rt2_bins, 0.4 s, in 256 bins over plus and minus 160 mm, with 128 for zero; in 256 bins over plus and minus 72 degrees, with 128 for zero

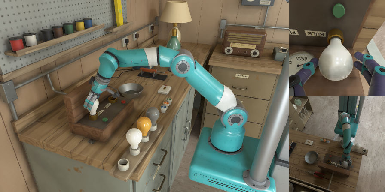R 617 166 1024, 45 7 -89, -15 99 0, 63, tips 0 -40 122, 10 37 123, -10 37 123. Camera 89 834 1500, 35 -81 -47, -92 -39 0

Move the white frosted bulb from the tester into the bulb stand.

0 128 128 127 128 128 128 114 128 129 128 128 126 128 128 126 128
